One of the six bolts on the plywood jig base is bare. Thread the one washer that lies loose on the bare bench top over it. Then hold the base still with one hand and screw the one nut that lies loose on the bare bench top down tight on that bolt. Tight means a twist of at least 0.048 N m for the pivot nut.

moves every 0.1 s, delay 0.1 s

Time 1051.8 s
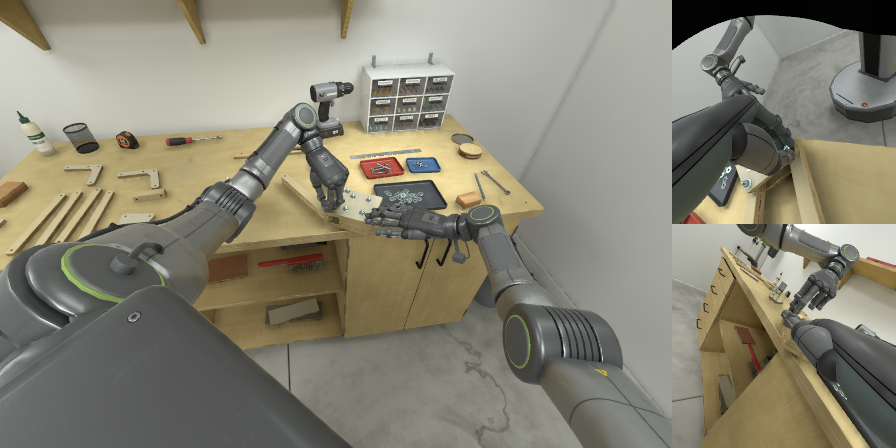C544 R547660388467592520420461546027t566623589i530664623m505672631r480666623l453645604e578600288 L496643413501600500428500570002t519455647i528436649m507433649r488449566l474450561e443606363

Rm501491507 L500498498500498500500t500501500i500501500m500499500
Rm501492507 L500498498500496500500i500500499
L500498499500493500500t500501500i500499500m500498500
L500497499500484500500i500498500
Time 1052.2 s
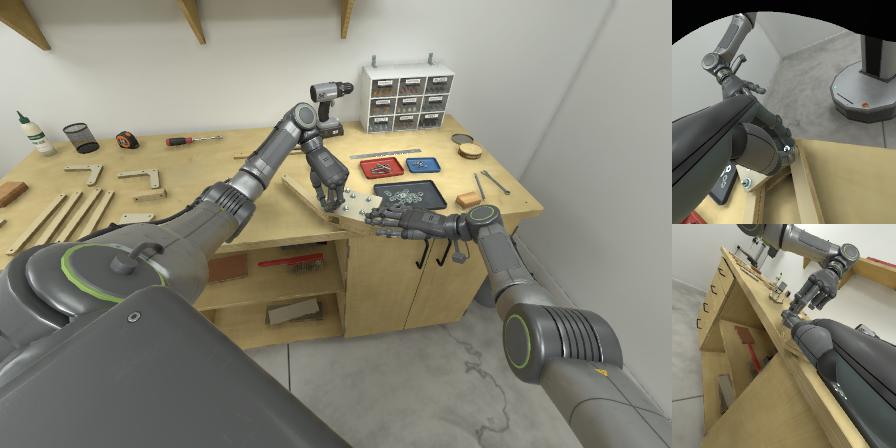C544 R547660388467592520420461546027t566623589i530664623m505672631r480666623l453645604e578600288 L496643413500600500427500568005t519456648i528435649m507433649r488449566l474450561e443607363

Rm501489508 L500497498500475500500t500502500i500497500m500497500
Rm500490508 L499498498500465500500t500505500i500493500m500495500r500501502l500501502
Rm500489508 L499499498500457500500t499504500i500493500m500496500r500504504l501503504
Rm499489508 L499499498501453499500i500496501r500501506l500501505
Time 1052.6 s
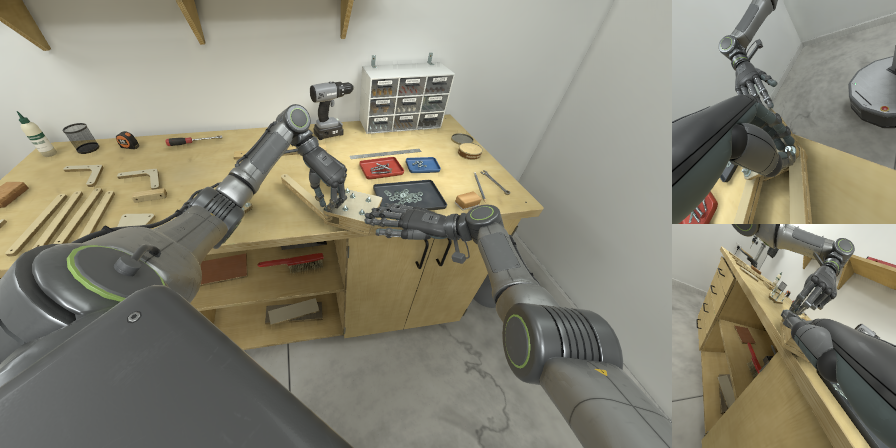C544 R547660388467592520420461546027t566623589i530664623m505672631r480666623l453645604e577600288 L496642413499600500412500547011t519459648i529431649m507429649r488449567l474451561e435609360

L500498497501452499500r500501504l500501503
Rm499489508 L500498497501453499500l500499504
L501499497500454499500t500501500r500500502
Rm500490508 L501499498501455499500r500500502l501500502
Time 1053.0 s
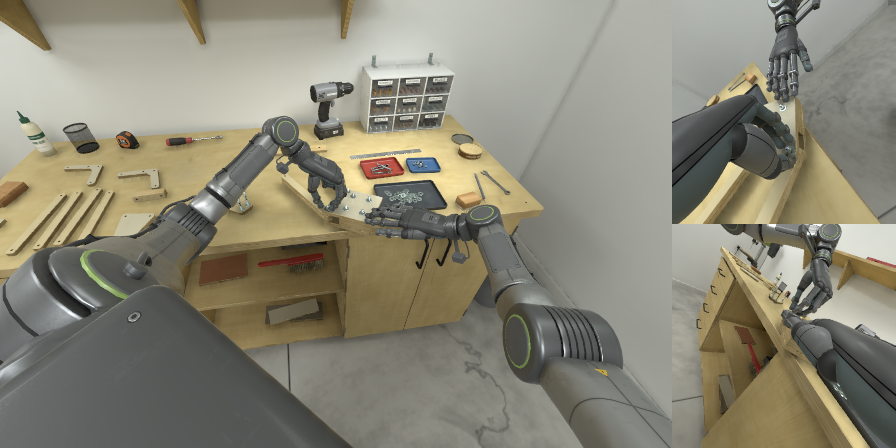C544 R547660388467592520420461546027t566623589i530664623m504672631r480666623l453645604e578600288 L496642413499600500400499492017t518461648i529427650m507427649r488451573l474452566e421614353

Rm501491507 L501499498501455499500r500500502l501500502
Rm502491507 L501498498501454499500r500500502
Rm503491508 L501499498501454499500r500500502l500500502
L502499498501451500500r500500502l500501501
